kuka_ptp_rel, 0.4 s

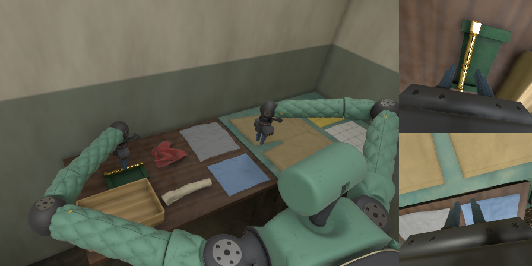R joints 115 52 -124 108 -80 72 -49, 753 -313 108, 1 0 -100, -99 -15 -1, 25. L joints 88 58 -93 94 88 -86 -46, 822 424 66, -1 0 -100, -99 -14 0, 45. Torso joints 586. Camera -224 486 1073, 72 -32 -62, -35 -93 7

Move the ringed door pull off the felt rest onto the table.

L: PTP_REL {A1 -1.91, A2 -0.32, A3 -0.15, A4 -0.61, A5 -1.09, A6 1.72, A7 -0.17}
